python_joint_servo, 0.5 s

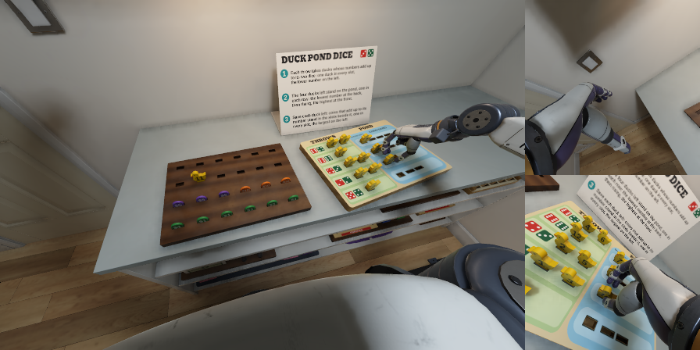R joints 81 104 -87 103 99 -48 -14, 426 -555 865, 0 0 -100, 99 16 0, 27, tips 15 25 124, 24 67 125, 6 67 125, -10 42 58, -22 41 53. L joints 119 49 -75 67 82 -96 17, 607 380 1218, 0 0 -100, -100 0 0, 96, tips 15 12 123, 21 -106 124, 4 -106 125, -13 -107 122, -28 -104 102. Torso joints 580. Base. Head -15 51. Camera 123 -19 1286, 61 -16 -78, -25 -97 0
right.servo_j([1.410, 1.816, -1.510, 1.795, 1.730, -0.838, -0.240])
right.gripper.move(0.027)
right.move_thumb(0.015, 0.025, 0.124)
right.move_index(0.024, 0.067, 0.125)
right.move_middle(0.006, 0.067, 0.125)
right.move_ring(-0.010, 0.042, 0.058)
right.move_little(-0.022, 0.041, 0.053)
left.servo_j([2.079, 0.860, -1.309, 1.177, 1.427, -1.681, 0.298])
left.gripper.move(0.096)
left.move_thumb(0.015, 0.012, 0.123)
left.move_index(0.021, -0.106, 0.124)
left.move_middle(0.004, -0.106, 0.125)
left.move_ring(-0.013, -0.107, 0.122)
left.move_little(-0.028, -0.104, 0.102)
torso.move(0.580)
base.move(0.000, 0.000, 0.000)
head.move(-0.255, 0.893)

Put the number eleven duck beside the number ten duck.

right.servo_j([1.464, 1.762, -1.433, 2.036, 1.504, -0.953, 0.163])
right.gripper.move(0.036)
right.move_thumb(0.015, 0.021, 0.124)
right.move_index(0.024, 0.072, 0.125)
right.move_middle(0.006, 0.073, 0.125)
right.move_ring(-0.010, 0.041, 0.064)
right.move_little(-0.022, 0.040, 0.058)
left.servo_j([2.080, 0.858, -1.309, 1.176, 1.427, -1.682, 0.298])
